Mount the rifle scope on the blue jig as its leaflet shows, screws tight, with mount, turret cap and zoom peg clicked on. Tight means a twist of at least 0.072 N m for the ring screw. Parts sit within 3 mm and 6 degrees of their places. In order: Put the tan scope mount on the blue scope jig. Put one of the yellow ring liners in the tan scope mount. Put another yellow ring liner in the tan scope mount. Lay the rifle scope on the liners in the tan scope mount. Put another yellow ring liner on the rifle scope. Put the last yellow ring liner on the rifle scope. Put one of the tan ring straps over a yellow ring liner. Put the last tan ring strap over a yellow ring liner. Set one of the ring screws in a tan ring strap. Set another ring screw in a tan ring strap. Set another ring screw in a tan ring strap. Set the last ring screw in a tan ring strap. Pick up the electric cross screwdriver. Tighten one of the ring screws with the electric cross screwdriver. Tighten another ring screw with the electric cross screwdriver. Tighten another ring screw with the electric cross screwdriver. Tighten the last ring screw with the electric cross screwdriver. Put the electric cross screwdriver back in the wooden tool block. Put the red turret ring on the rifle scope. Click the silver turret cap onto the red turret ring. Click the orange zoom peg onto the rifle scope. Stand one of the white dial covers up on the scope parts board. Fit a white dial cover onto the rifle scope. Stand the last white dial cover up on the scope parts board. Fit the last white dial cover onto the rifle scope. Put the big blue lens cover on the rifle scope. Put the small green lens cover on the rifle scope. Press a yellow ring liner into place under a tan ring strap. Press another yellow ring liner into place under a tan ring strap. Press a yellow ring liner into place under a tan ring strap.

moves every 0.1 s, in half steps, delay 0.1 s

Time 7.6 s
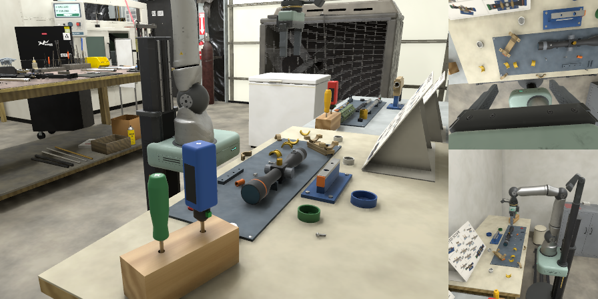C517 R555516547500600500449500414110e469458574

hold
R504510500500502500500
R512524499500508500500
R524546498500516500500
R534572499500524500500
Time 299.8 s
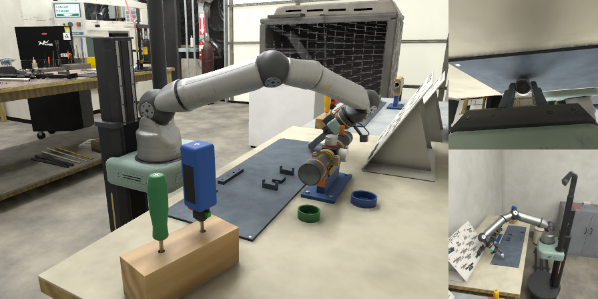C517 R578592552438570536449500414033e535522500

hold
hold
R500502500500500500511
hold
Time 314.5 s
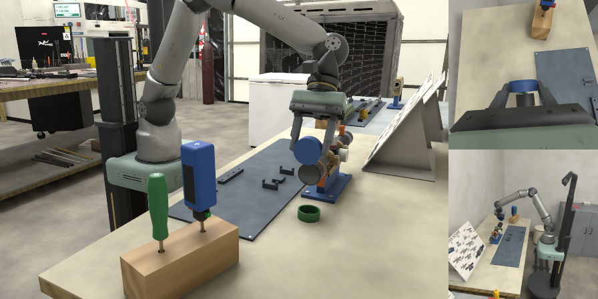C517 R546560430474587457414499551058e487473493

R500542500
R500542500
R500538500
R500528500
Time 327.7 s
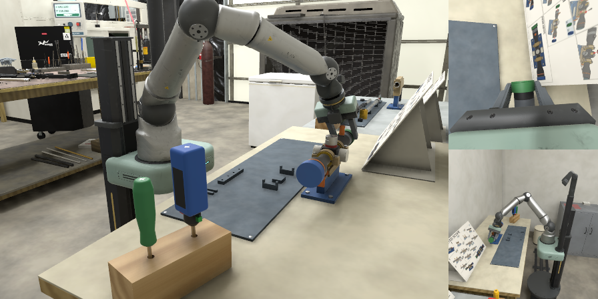C517 R593575510541588525583475451048e489490469

hold
hold
hold
R500500500500500500510
R500500500500500500507
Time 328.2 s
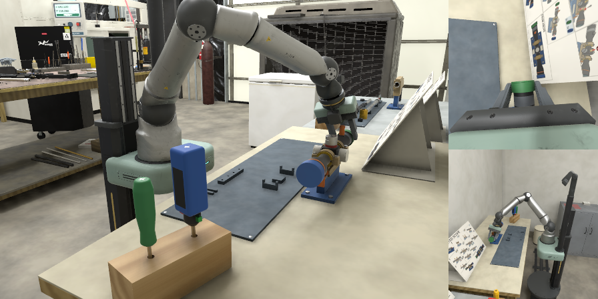C517 R592575509541588525583475451048e488490469

hold
hold
R496494498
R490482495
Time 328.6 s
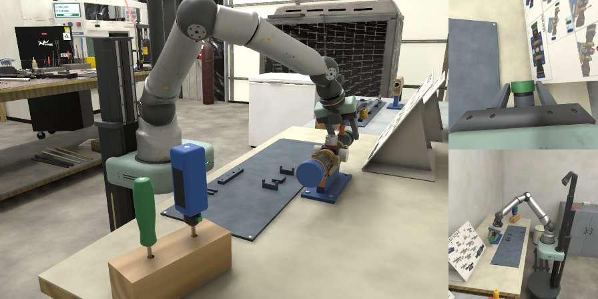C517 R592575508541588525583475451055e488490469

R485468493
R479456488
R479454486500502500500
R487460489500506502500
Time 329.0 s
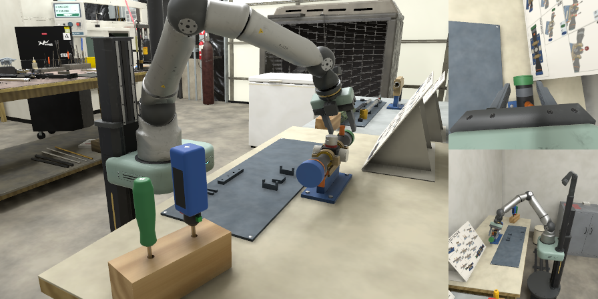C517 R589567506541588525583475450055e483487469

R491466489502516504500
R490460483503530506500
R484464476505546509500
R482478472507562511500e479452558
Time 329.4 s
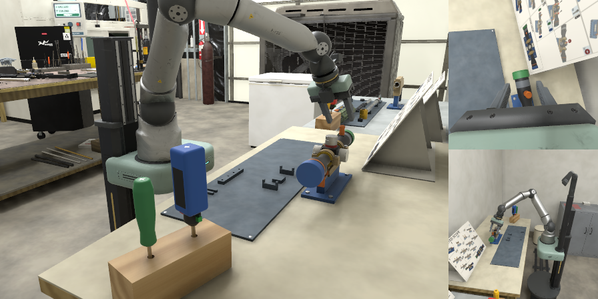C517 R586558503542589519574479436055e477481473

R481492468509570511495
R479496466509572509500
R479498468508572505476
R479498466508572501500
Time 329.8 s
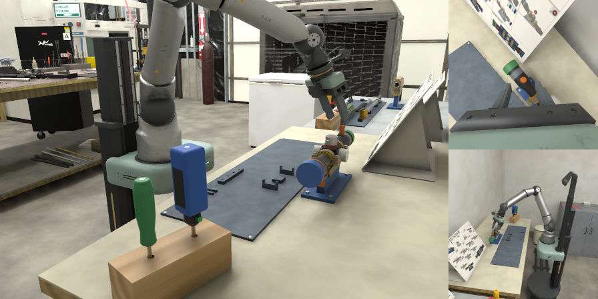C517 R581556496541591503533488406035e474471487

R479500466508572497500
R479500466509574495500
R481504470507568493500
R482510472507560491500
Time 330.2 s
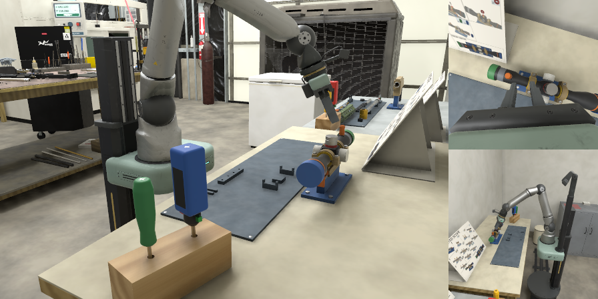C517 R577556489541590486478495403027e472464502

R486526479505546492500
R491544487503528494500
R497548494502514496500
R498540498
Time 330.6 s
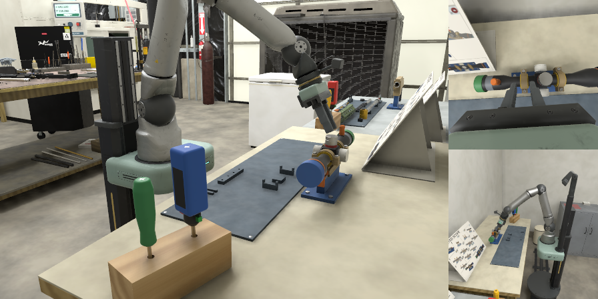C517 R574564485541588477451500413027e474463508

R500524500
hold
hold
hold
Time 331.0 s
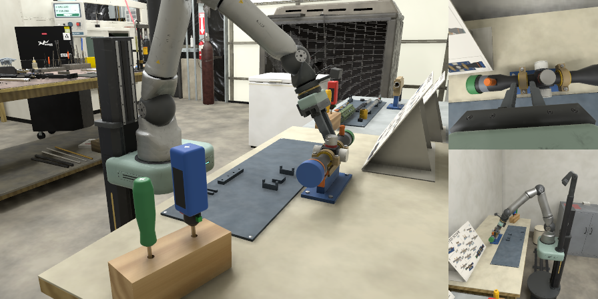C517 R574568485541588477450500414027e477464507

R504508498
R508516497e513508485
R506514497
R502506496
hold
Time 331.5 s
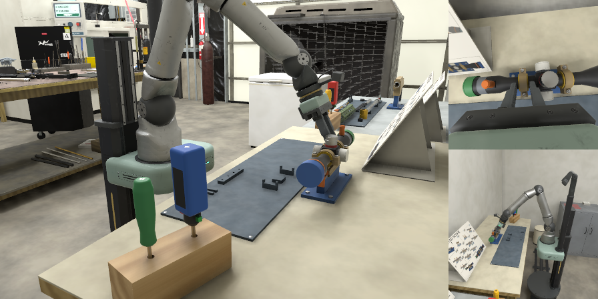C517 R575570484541588477450500414027e478465505

hold
R500500500498502500473
hold
R500500500500500500500
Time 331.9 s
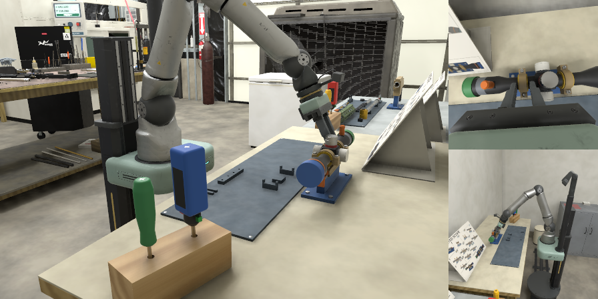C517 R575570484541588476449500414020e479465505

hold
hold
R500500500496500496500
R498500500493500489500
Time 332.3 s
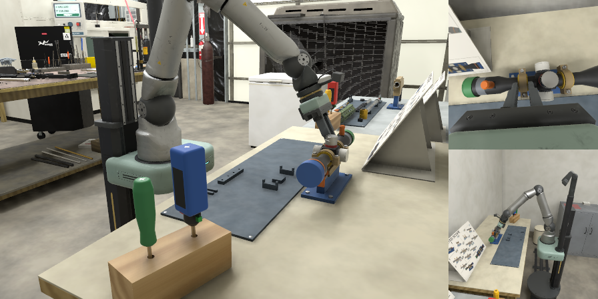C517 R575570484541588476449500414020e479465505

R498500500490500483500
R498502500488500479500
R498500500488500481500
R498502502491500487500
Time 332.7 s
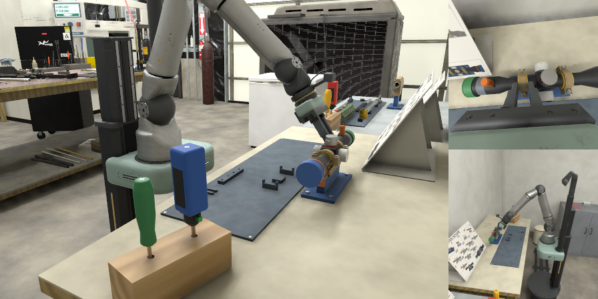C517 R575570484551581470449500414020e478463512

R498502502497500494500
hold
R498502498503502506500
R500502500507500513500
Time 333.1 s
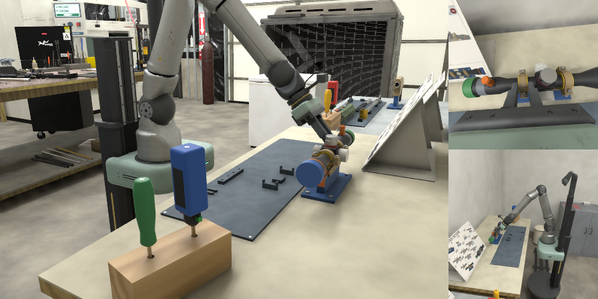C517 R575570484556576467449500414020e478463516

R500500498509500515500
R500500498509500515500
R502500498510500517500e505508472
R502500500510500519510
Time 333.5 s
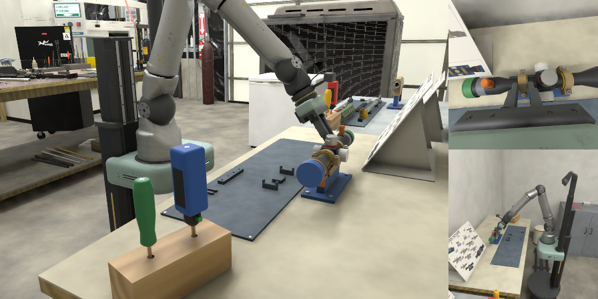C517 R575570484548583472449500414020e478464512

R502502500507500513506
R500500500504500504500
R489506507
R477514514
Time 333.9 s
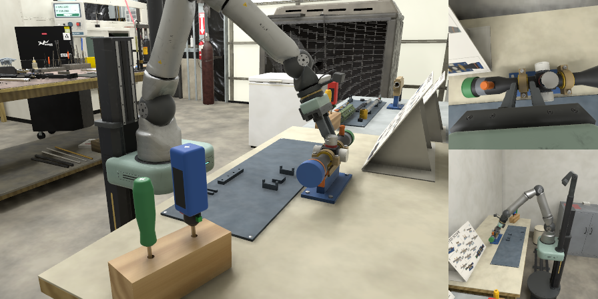C517 R575571484540589477449500414026e480465508

R483514510
R498508500
R506504497
R504502498
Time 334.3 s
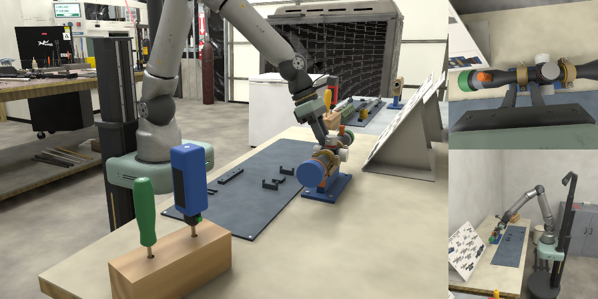C517 R573573486540589477449500414026e479464509

R500500500
R498498502
R502484498
R513466493
